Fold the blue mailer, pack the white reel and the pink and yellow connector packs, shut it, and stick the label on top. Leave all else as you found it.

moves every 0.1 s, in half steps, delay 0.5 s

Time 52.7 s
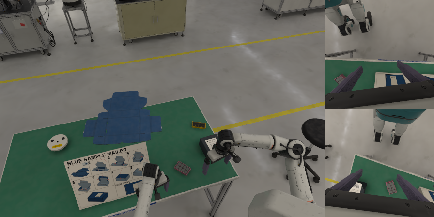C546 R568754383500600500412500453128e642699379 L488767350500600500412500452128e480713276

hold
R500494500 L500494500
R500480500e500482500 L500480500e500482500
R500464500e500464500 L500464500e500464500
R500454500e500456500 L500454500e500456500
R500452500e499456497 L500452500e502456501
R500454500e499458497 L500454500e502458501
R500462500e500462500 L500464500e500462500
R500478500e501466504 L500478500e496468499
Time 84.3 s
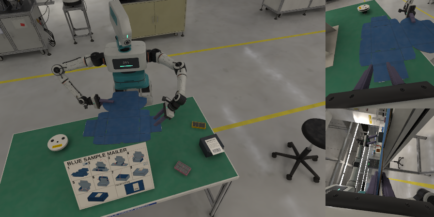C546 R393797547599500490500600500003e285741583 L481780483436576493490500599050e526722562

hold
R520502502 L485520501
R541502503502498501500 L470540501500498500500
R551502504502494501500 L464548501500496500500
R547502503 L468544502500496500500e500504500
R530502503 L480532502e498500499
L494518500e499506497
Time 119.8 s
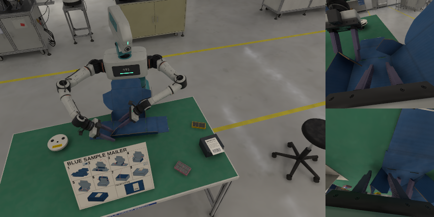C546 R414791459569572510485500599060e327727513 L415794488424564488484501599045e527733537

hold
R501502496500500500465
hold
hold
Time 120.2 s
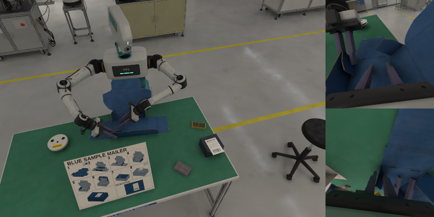C546 R415791460568572510485501599021e327726513 L415794488424564488484501599045e527733537

hold
R500504494500502500500
hold
R499504491500502500520
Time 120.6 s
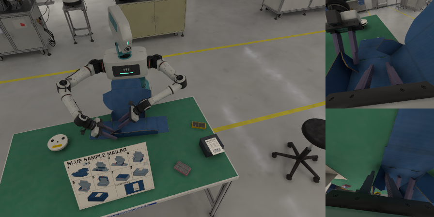C546 R415791460569572510485500599028e326727513 L415794488424564488484501599045e527733537

R495504490
R490504486500504500540
R484504484498504499540
R477504480498504499540 L508550509
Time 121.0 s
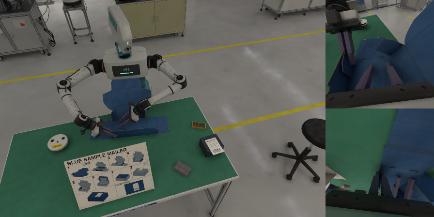C546 R415791461569572511484500599007e327727513 L415794488424564488484501599045e527733537

R468504488500502500530 L507538511
R456504488500500500512 L510518507
R447504487 L520490502
R446496491501500503500 L532460491501500492503
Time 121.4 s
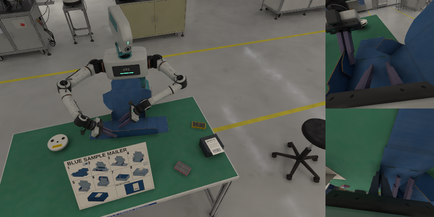C546 R414791460569572511485500599017e327727513 L415794489424564487484501599045e527733537

R451464503498500514500 L550434480
R455432515496500524500 L568430478501500498504
R472420529497500530500 L576434474501500498500
R488422538497500530497 L574438471501502498507e522474524
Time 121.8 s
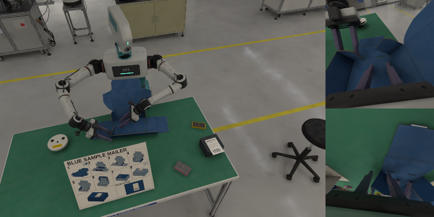C546 R406791457569572510485500599060e324728514 L417794489426567489485500599045e527731537

R509428549497500530500 L572452464501502498500e515482518
R530440558498498527500 L572470458501500498510
R556466556498498520500 L572490454501500498500
R572492550498500512500e540460492 L569504449501500498510
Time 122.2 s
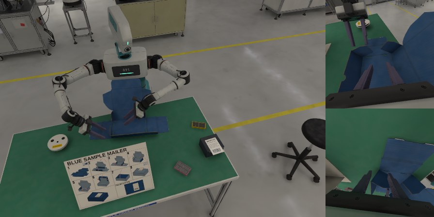C546 R396781458560580508486500599059e320721518 L429780485428569489484500599049e532726542

R585510544501500504500 L567508448501500498500
R588520539 L567510448501500498475
R590524535 L565510447
R586528534 L566510450499500497460
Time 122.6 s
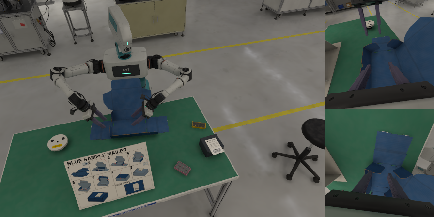C546 R400766469542590506486500599056e320706522 L445771477429570489485500599066e536723546

R575544528 L566510450499500497460
R559560519 L563514453501498498460
R541572511 L553538466501498496463
R530574505 L539560483
